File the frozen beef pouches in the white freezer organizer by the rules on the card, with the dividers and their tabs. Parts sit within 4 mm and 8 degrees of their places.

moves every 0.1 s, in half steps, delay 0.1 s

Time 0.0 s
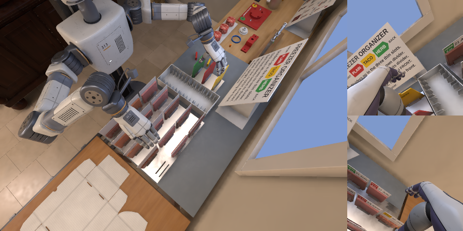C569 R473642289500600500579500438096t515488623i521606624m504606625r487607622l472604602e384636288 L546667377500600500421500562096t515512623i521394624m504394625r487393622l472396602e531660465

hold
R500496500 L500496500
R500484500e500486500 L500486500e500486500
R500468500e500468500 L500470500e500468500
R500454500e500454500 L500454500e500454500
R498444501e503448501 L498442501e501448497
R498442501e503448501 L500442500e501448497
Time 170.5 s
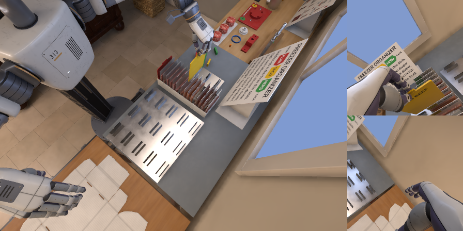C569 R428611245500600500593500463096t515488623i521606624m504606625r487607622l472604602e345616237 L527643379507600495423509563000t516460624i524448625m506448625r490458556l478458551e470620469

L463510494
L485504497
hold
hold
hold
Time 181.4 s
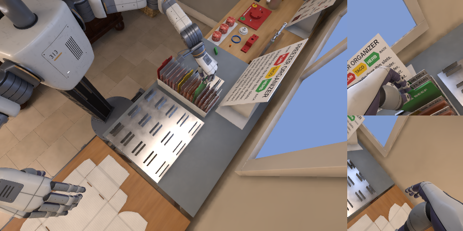C569 R428611245500600500593500463096t515488623i521606624m504606625r487607622l472604602e344616237 L538670360505600496420506560000t514459624i524447625m506446625r490457556l478458551e478628451

hold
L500502500
L500504500500498500500
L500512500
L498516501
hold
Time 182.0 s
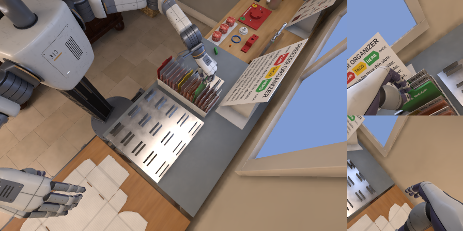C569 R428611245500600500593500463096t515488623i521606624m504606625r487607622l472604602e344616237 L538671360504600496420506560000t514459624i524447625m506446625r490457556l478458551e478629451

L500504500
hold
hold
L500524500
L500548500
L500562500
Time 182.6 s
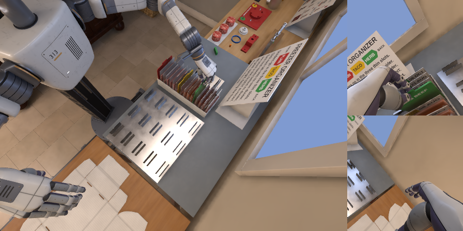C569 R428611245500600500593500463096t515488623i521606624m504606625r487607622l472604602e344616237 L538675360505600496420506560000t514459624i524447625m506446625r490457556l478458551e478630451

L500552500e499516498
L500540500
L500526500t505467482i496517492m498518489
Lt501488496i498506498m499507497
L502504499t501501500i502499500m500499500
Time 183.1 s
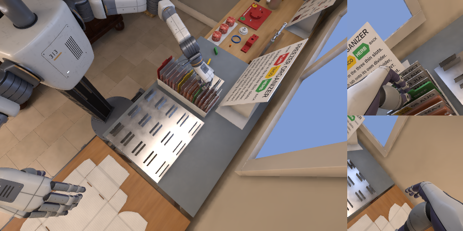C569 R428611245500600500593500463096t515488623i521606624m504606625r487607622l472604602e344616237 L538685360505600496420506560000t514459624i519447625m506446625r490457556l478458551e478634451

Lt501503500i505497500m500497500
Lt500504500i502495500m500495500
Lt500509500i501491500m500491500r500502504l501502502
Lt501507500i500494500m500494500r500501504l500501502
Lt501503500i500498500m500498500r500500505l500502505
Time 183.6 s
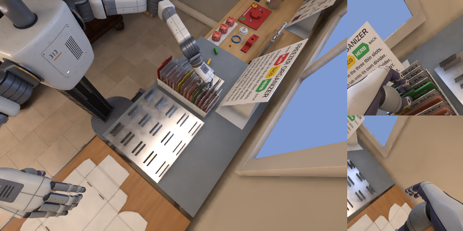C569 R428611245500600500593500463096t515488623i521606624m504606625r487607622l472604602e344616237 L538686360505600496420506560014t514467624i524439625m506438626r490459558l479459552e478635450

Lr500501505l500501504
L500498500r500500504
L500482500r500500502l501500502
L499462503t500505500i500495500m500496500r500500502
L501440524500498500500t500506500i500494500m500494500l500500502
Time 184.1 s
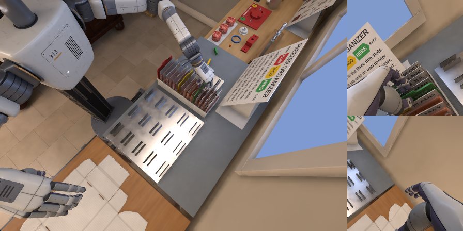C569 R428611245500600500593500463096t515488623i521606624m504606625r487607622l472604602e344616237 L538684360505600496420506560015t515468624i524438625m506438626r490459564l479461558e478634450

L502432551501494502500
L502450587501488502500r500501501l500500501
L503476609501484502500i500499500e468486577
L502498621501482502500e459490587
L503502623501482502500e457490581
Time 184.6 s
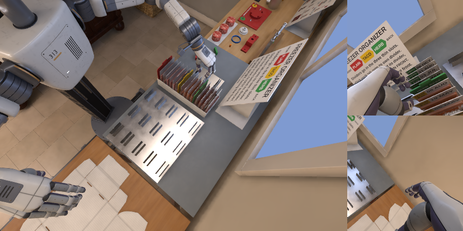C569 R428611245500600500593500463096t515488623i521606624m504606625r487607622l472604602e344616237 L539673377504600497415505553027t515474624i524432625m506432626r490460566l478461559e474630461

L503504623502482504500
L505502622502482504500
L504518620502482504500
L504532615501482502500
L503554606501482502500
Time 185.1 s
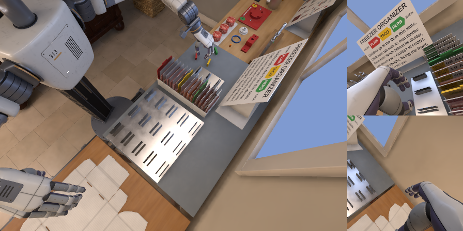C569 R428611245500600500593500463096t515488623i521606624m504606625r487607622l472604602e344616237 L539675406503600498408503540027t515474624i524432625m506432626r490460566l478461559e463629479

L502572598501480502500
L501584585501482502500
L503592580501482502500
L503596575501482502500
L503596575501482502500e484510513
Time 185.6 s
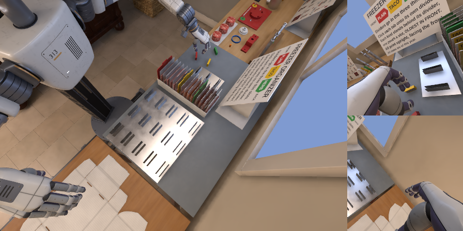C569 R428611245500600500593500463096t515488623i521606624m504606625r487607622l472604602e344616237 L540693428501600499403502525027t515474624i524432625m506432626r490460566l478461559e454632488

L501592572501482502500
L501584567501484502500
L499566550501488502500
L501544533502492499500
L501522515
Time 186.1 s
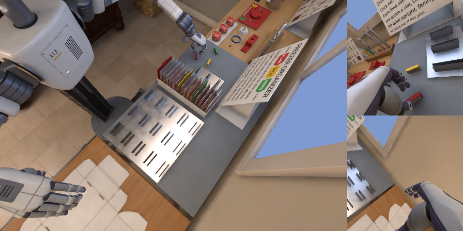C569 R428611245500600500593500463096t515488623i521606624m504606625r487607622l472604602e344616237 L540713443500600499401500513027t515474624i524432625m506432626r490460566l478461559e451635490

hold
L501500502500500500500
hold
hold
hold
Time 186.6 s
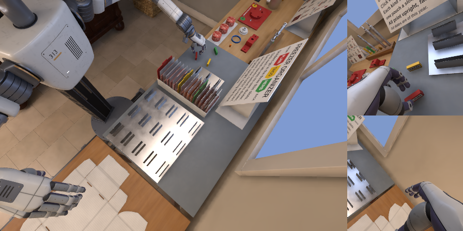C569 R428611245500600500593500463096t515488623i521606624m504606625r487607622l472604602e344616237 L540714444500600500401500512027t515474624i524432625m506432626r490460566l478461559e451636490

L499518498500496500500
L497536499500494500500
L497546499500492500500
L500538500500494500500
L499524498
hold
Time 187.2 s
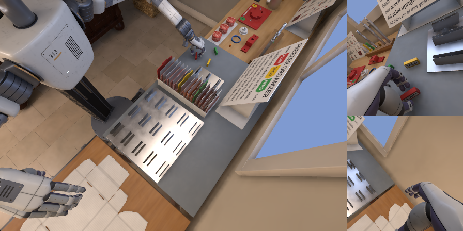C569 R428611245500600500593500463096t515488623i521606624m504606625r487607622l472604602e344616237 L540721444500600500400500508027t515474624i524432625m506432626r490460566l478461559e452639488

hold
hold
Lt500489500i500511500m500511500
Lt501489497i499505499m500506498r500500499
Lt500496500i500503500m500504500r500499500
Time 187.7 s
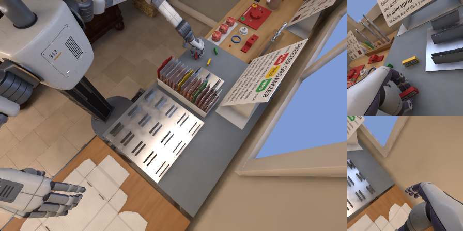C569 R428611245500600500593500463096t515488623i521606624m504606625r487607622l472604602e344616237 L540723444500600500400500507016t515469625i524438626m506438626r490460566l478461559e453639488

Lt500498500i500504500m500504500r500500501
Lt499500501i500503500r500500501
Lt500497500i500504500
Lt502484494i498507497m499507496r500500498l501500499
Lt504469485i497514494m499514492r500500497l501500497
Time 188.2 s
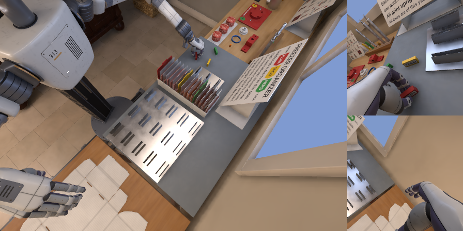C569 R428611245500600500593500463096t515488623i521606624m504606625r487607622l472604602e344616237 L540723444500600500400500507009t515466624i524441626m506442626r490460566l478461559e453639488

L500498500t504467483i497516493m499516491r500500497
Lt504470485m499515492r500500497l501500497
L500484500t503470485i497518493m498516492r500500497
L500464500502504499500t503471486i497516493m498515492r500500497l500500498
L495432496504510498500t503474488i498516494m500514493r500500497l500500498
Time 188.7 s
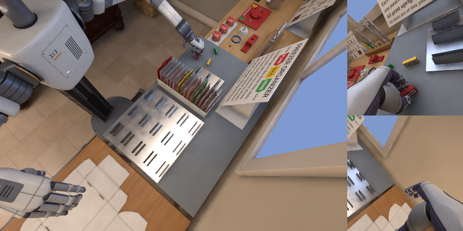C569 R428611245500600500593500463096t515488623i521606624m504606625r487607622l472604602e344616237 L540721444500600500400500508005t515462623i522441625m503443625r490460561l479461555e453639488

L487404489503516496500t503476489i499515494m503512494l500500498
L472390476504520495500t502477490i499514494m502511494r500499497l500499498
L454392459504524495500t501479491i499513495m501511495
L437402445507526496500t501480492i499511496m499510495l500499499
L427414437505526497500t501481492r500499499l500499499
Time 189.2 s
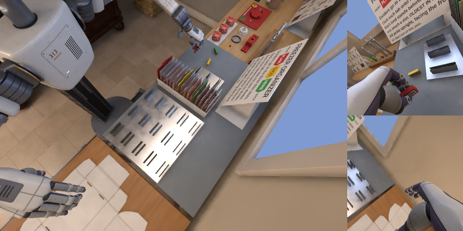C569 R428611245500600500593500463096t515488623i521606624m504606625r487607622l472604602e344616237 L534698439504600503403503522006t515463623i524442625m506443625r490459557l479460552e447632494

L422420432505524497500t501482493i498509496m499509495
L419422432504524495500t501483494i498509497m500509496r499499499l500499499
L417426428506524495500t501481493i498510497r499499499
L414432425506526495500t501478491i498511496m499511495r500499499
L409448421505526497500t501479492r500499499
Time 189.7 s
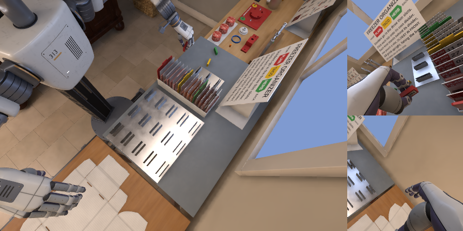C569 R428611245500600500593500463096t515488623i521606624m504606625r487607622l472604602e344616237 L515679423510599507409506542006t515463624i524442625m507442625r490458556l478458551e441628498

L407468420505526497500t502481492i498510496m499510495
Re498500501 L406490418505524497500t502482493i498509497e524496485
L408504419505524497500
L423510434504520498500
L443510451502514499500
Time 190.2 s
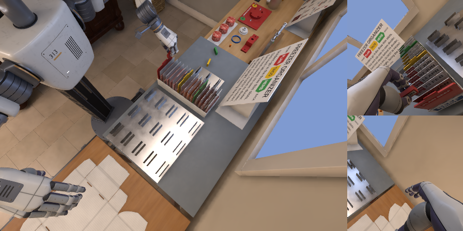C569 R428611245500600500593500463096t515488623i521606624m504606625r487607622l472604602e344616237 L493674404515598509420506560006t514463624i523442625m506442625r490457556l478458551e445627496

L467508472502508499500
Li499509496
hold
hold
L494512501500506500500t502480492i498510496
